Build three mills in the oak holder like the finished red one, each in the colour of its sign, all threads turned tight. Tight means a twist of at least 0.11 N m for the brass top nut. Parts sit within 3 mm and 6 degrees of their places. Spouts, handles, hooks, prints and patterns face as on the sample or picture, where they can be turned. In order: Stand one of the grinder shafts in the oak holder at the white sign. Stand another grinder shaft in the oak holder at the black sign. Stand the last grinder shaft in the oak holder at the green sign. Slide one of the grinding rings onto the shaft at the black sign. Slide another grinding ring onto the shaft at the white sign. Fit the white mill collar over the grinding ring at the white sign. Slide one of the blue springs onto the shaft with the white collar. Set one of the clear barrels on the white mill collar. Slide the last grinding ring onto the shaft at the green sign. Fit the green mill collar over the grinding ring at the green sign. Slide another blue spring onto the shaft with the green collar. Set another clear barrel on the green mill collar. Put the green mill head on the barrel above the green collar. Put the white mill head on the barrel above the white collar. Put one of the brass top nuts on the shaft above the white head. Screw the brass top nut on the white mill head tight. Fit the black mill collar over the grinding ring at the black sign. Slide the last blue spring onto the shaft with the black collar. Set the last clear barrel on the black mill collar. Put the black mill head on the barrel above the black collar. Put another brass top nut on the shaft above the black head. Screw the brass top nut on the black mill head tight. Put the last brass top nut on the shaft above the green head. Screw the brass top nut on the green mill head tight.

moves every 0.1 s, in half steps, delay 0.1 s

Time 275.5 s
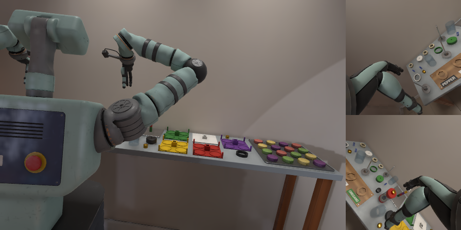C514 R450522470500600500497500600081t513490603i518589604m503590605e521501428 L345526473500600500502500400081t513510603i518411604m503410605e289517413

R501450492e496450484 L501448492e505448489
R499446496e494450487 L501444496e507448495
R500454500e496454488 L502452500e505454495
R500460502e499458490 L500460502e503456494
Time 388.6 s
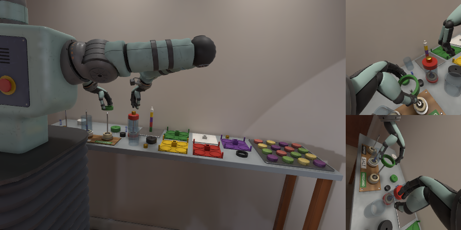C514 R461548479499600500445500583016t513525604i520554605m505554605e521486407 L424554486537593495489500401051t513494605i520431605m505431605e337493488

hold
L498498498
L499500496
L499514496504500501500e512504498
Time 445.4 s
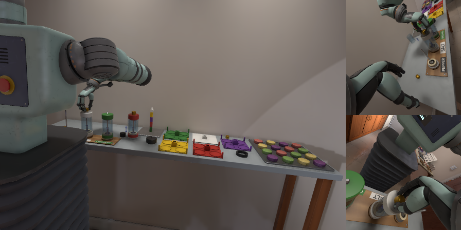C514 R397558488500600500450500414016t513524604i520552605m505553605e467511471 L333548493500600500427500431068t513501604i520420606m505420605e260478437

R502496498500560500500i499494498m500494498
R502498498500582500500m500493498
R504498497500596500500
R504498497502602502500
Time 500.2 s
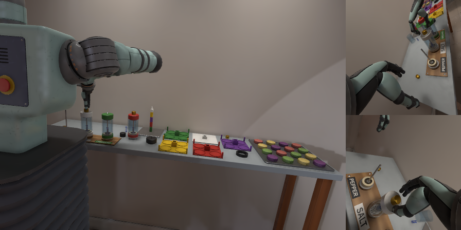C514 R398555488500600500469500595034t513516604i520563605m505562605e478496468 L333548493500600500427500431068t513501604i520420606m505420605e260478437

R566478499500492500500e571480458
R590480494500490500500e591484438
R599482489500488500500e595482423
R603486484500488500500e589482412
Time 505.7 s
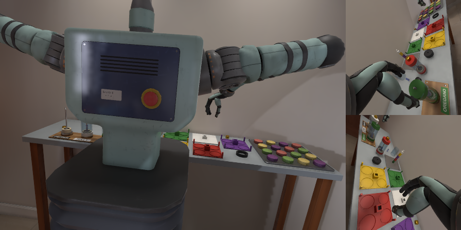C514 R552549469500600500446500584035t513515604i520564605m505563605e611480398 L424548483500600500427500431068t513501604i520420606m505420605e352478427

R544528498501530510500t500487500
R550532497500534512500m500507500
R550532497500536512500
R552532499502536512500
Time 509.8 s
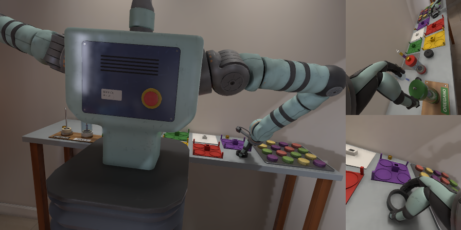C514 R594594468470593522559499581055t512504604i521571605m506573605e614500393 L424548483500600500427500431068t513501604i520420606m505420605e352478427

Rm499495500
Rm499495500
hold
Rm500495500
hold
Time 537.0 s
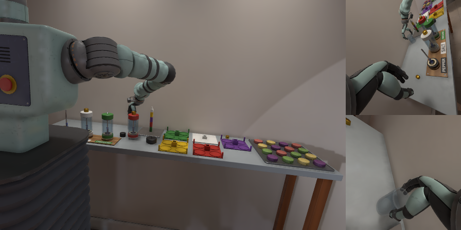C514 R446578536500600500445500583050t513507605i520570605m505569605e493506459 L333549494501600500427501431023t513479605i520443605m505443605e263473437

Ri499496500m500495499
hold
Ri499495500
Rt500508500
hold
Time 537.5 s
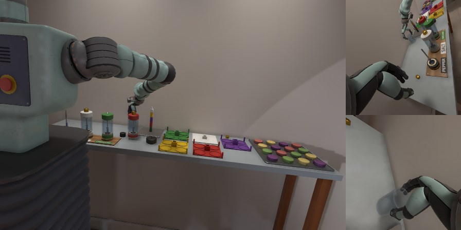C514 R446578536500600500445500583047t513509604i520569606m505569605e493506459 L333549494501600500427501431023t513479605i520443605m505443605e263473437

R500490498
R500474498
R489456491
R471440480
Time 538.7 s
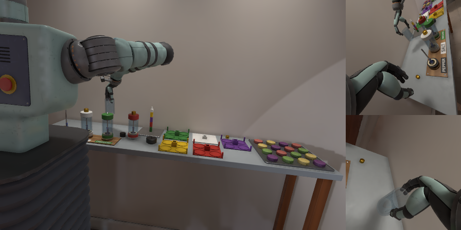C514 R414550518501600500445500583047t512508605i520569606m505568605e490487461 L333549494501600500427501431023t513479605i520443605m505443605e263473437

R412458445
R412458445
R412462445
R412464445
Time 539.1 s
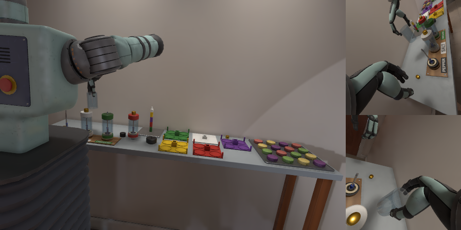C514 R395541506501600500445500583047t512508605i520569606m505568605e479479466 L333549494501600500427501431023t513479605i520443605m505443605e263474437

R412468443
R414476445
R427488453
R449502466
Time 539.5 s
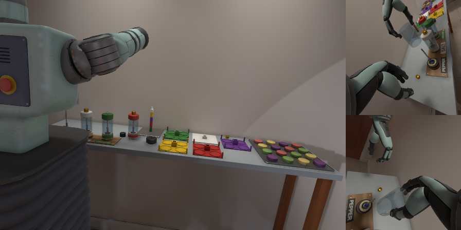C514 R373536493501600500445500583047t512508605i520569606m505568605e459472470 L333549493501600500427501431023t513479605i520443605m505443605e263473437

R473506481
R493502493
R503498496500500502500
hold
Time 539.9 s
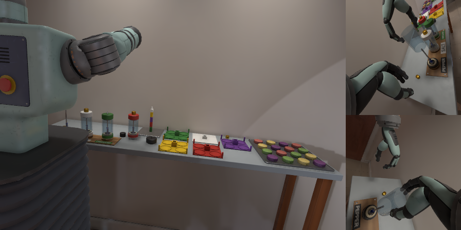C514 R370537491501600500445500583047t512508605i520569606m505568605e455472471 L333549494501600500427501431023t513479605i520443605m505443605e263473437

R502496498
R502506498498500502500
R502524500497500504500
R504548501
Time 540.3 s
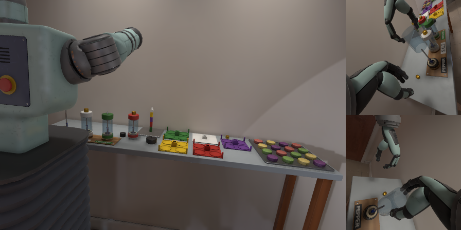C514 R370539491499600499445500583047t512508605i520569606m505568605e455473471 L333549493501600500427501431023t513479605i520443605m505443605e263473437

R504572499500500502500
R504586497
R501590496
R501578496
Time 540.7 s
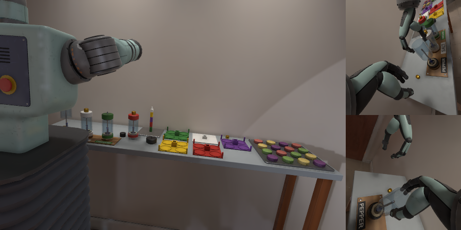C514 R370556492498600498445500583047t512508605i520569606m505568605e455485474 L333549494501600500427501431023t513479605i520443605m505443605e263473437

R502558498
R501540496
R504526497e496518501
R504516497t500504500i500498500m500498500
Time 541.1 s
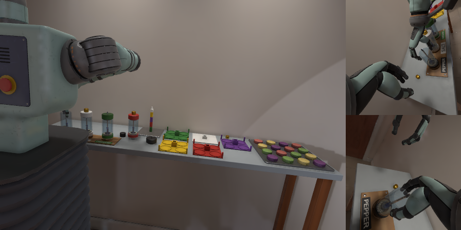C514 R370569491498600499445500583047t512508605i520569606m505568605e454497475 L333549494501600500427501431023t513479605i520443605m505443605e263474437

Rt501500500i500499500m500499500
Rt500499500i500501500m500501500
Rt500498500i500502500m500502500
Rt500498500i500503500m500503500
Rt500497500i500503500m500503500
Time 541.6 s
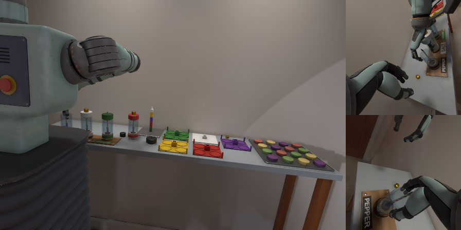C514 R370570491498600499445500583051t513506605i520570606m505570605e454497475 L333549493501600500427501431023t513479605i520443605m505443605e263474437

Rt500494500i500507500m500508500
hold
hold
hold
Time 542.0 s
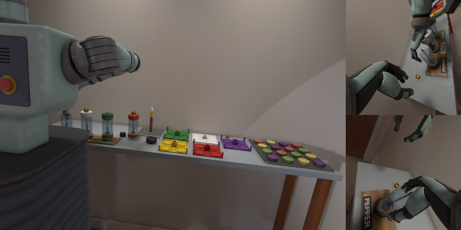C514 R370570491498600499445500583065t513500605i520578606m505578605e454498475 L333549494501600500427501431023t513479605i520443605m505443605e263474437

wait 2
R502482498t500499500i500502500m500502500
R504468497
R516454496500502500500
R536442497500506500500
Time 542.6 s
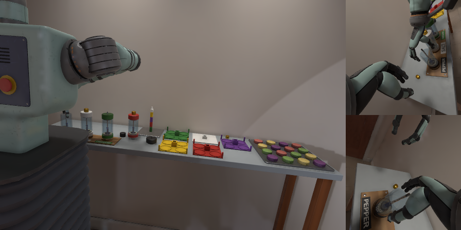C514 R370566491498600499445500583067t512499605i520579606m505579605e455493474 L333549494501600500427501431023t513479605i520443605m505443605e263474437

R562438496500510500500
R584440495500510500500
R598448493500512498500
R602456493500512498500e586454464
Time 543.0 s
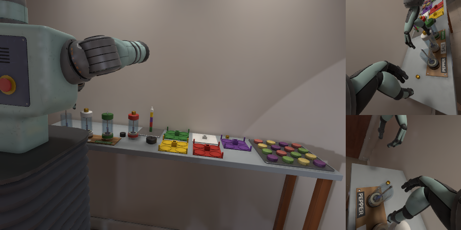C514 R382555491497600499450499586068t512499605i520579606m506580605e466485472 L333549494501600500427501431023t513479605i520443605m505443605e263474437

R602462495500512498500e587458454
R604466494500512498500
R608472492500512498500
R608476494500512498500
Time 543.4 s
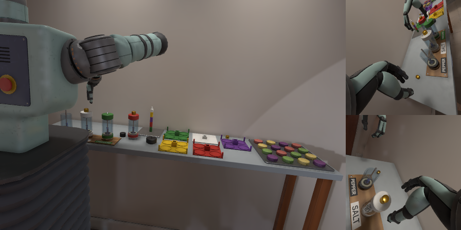C514 R407545490498600500459499591068t512499605i520579606m506580605e491476458 L333549493501600500427501431023t513479605i520443605m505443605e263473437

R610482494498512498500
R610488494498512498500
R610494494500512498500
R610500494500512498500
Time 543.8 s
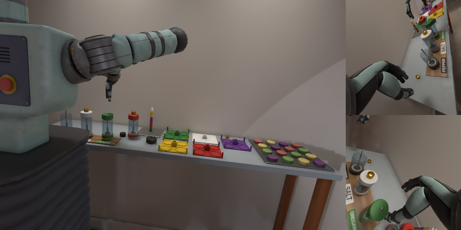C514 R431542489498600499467500594068t512499605i520579606m506580605e508474439 L333549493501600500427501431023t513479605i520443605m505443605e263473437

R608506494500510498500
R606516492500510498500
R602528495500512498500
R598538495500512498500
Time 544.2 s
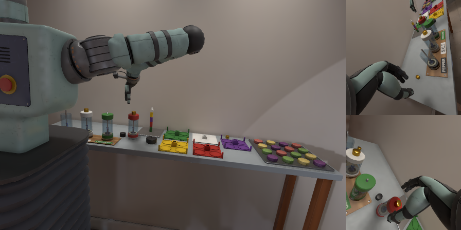C514 R452544488499600500474500596068t512499605i520579606m506580605e516476424 L333549493501600500427501431023t513479605i520443605m505443605e263473437

R590552494500512498500
R580566496500512498500e511514474
R566578495502512498500e507520493
R552588495502512498500
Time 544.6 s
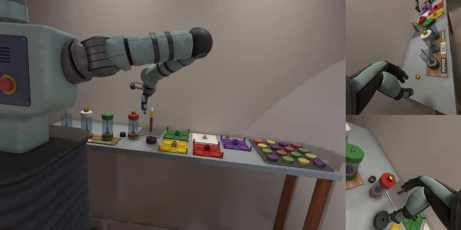C514 R472556487499600499483501598068t512499605i520579606m506580605e520479414 L333549493501600500427501431023t513479605i520443605m505443605e263473437

R536590497500512500500
R522586497500510500500
R510570497502508498500
R504548497502506498500
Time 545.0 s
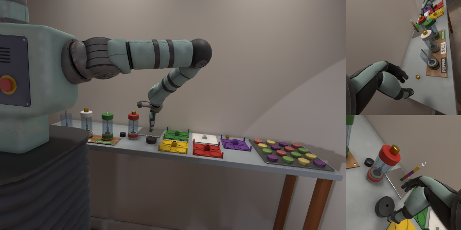C514 R481576487499600500491500600068t512499605i520579606m506580605e521488418 L333549494501600500427501431023t513479605i520443605m505443605e263473437

R500522498
hold
R498498498500500500500
R500496498
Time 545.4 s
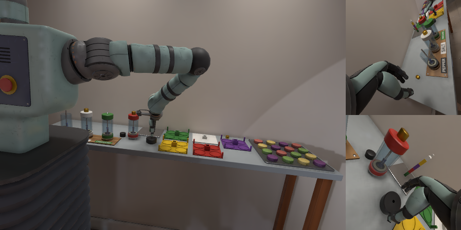C514 R481584487500600500493500600068t512499605i520579606m506580605e521493420 L333549493501600500427501431023t513479605i520443605m505443605e263473437

hold
R500500498
R498514498
R498528498
R498534498
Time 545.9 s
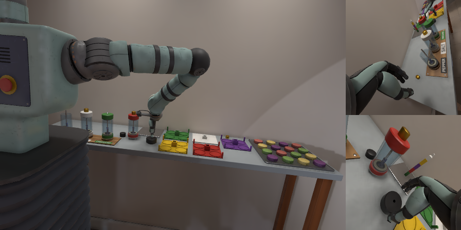C514 R481585487500600500493500600068t512499605i520579606m506580605e520494420 L333549493501600500427501431023t513479605i520443605m505443605e263473437

R500532498
R500518498
hold
hold
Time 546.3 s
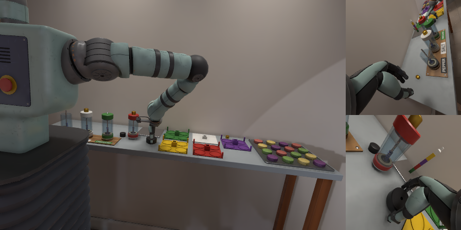C514 R481592487500600500493500600068t512499605i520579606m506580605e520499422 L333549493501600500427501431023t513479605i520443605m505443605e263473437

Rt500502500i500499500m500497500
Rt500504500i500496500m500495500
R500498498t500504500
Rt500504500m500495500
Rt500504500i500497500m500495500
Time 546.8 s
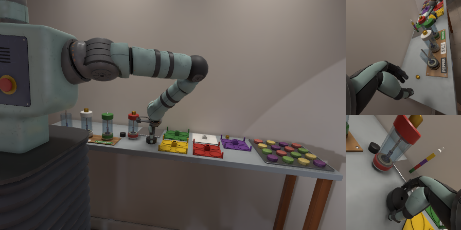C514 R481592487500600500493500600060t513503605i520576606m505575605e520499422 L333549493501600500427501431023t513479605i520443605m505443605e263473437

Rt500504500i500496500m500495500
Rt500504500m500495500
Rt500504500i500496500m500495500
Rt500499500i500496500m500500499
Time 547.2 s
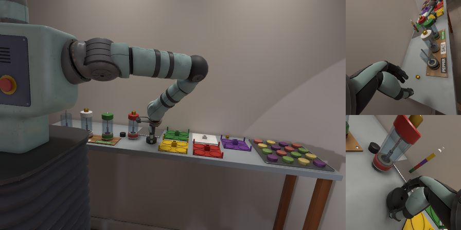C514 R481592487500600500493500600052t513506605i520572606m505570606e520499422 L333549493501600500427501431023t513479605i520443605m505443605e263473437

Rt500499500i500496500m500501500
Ri500501500m500499500
Rt500506500i500500499m500497500
Rt500511500i500498500m500495500
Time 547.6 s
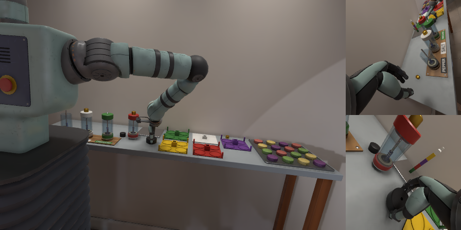C514 R481592487500600500493500600053t513505605i520571606m505570605e520499422 L333549493501600500427501431023t513479605i520443605m505443605e263473437

Rt500510500
Ri500496500m500494499
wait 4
R498496498
hold
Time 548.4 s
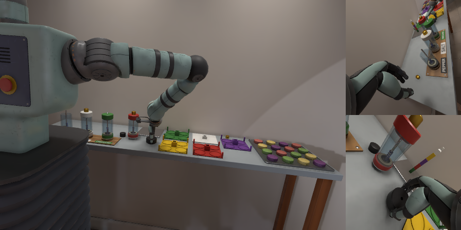C514 R481592487500600500493500600050t513507605i520570605m505569605e520499422 L333549493501600500427501431023t513479605i520443605m505443605e263473437

hold
hold
R500482498
R500462498
R496438499500498500500e503454490
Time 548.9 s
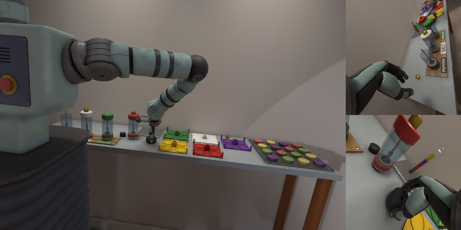C514 R481590487500600500494500600050t513507605i520570605m505569605e520498422 L333549494501600500427500431023t513479605i520443605m505443605e263473437

R490418499500494500500e500442484
R482402498500494500500e501440476
R471396498500494500500e497442478
R460396499500492500500e496452482
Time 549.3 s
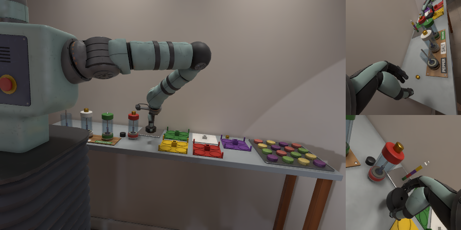C514 R479574487500600500491500600050t513507605i520570605m505569605e520487418 L333549493501600500427500431023t513479605i520443605m505443605e263473437

R448400501500492500500
R436408502500492500500
R426414502498492500500t501508499i499497500
R416426503498492502500
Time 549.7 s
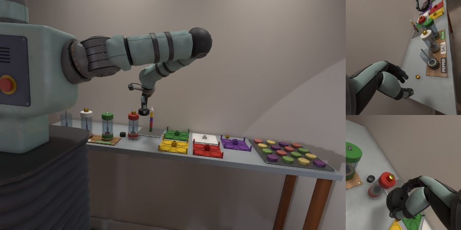C514 R468553487501600501485500599050t513507605i520570605m505569605e519478416 L333549493501600500427500431023t513479605i520443605m505443605e263473437

R407436502500492502500
R402446503500492500500e467470569
R398454503500492500500e454466579
R393464502500492500500
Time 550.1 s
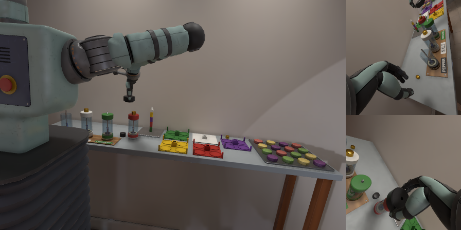C514 R448539488500600500479500598050t513507604i520570605m505569605e513472428 L333549493501600500427500431023t513479605i520443605m505443605e263473437

R391472502500492502500
R391480502500492502500
R391486502500492502500
R389492502502492502500
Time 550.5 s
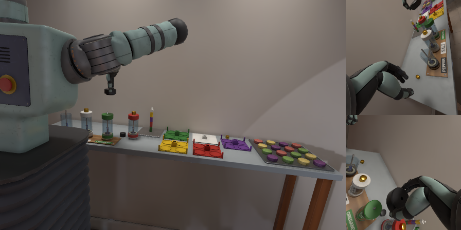C514 R421532489500600499473501596050t513507604i520570605m505569605e494466451 L333549494501600500427500431023t513479605i520443605m505443605e263473437

R389500502502494500500
R391510502500494500500
R391516502500492502500
R395524502501492504500
